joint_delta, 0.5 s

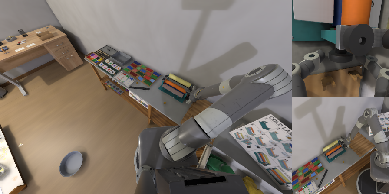R joints 67 53 26 115 34 -11 -42, 517 -359 39, 43 -15 -89, 65 -63 42, 66, tips 0 -45 176, 30 123 158, 0 44 178, -30 124 157. Torso joints 848. Base. Camera 9 151 898, 54 -4 -84, -8 -100 0

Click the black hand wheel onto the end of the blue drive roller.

R508478504519499505503499t500500500i500501499m500500500r500499500
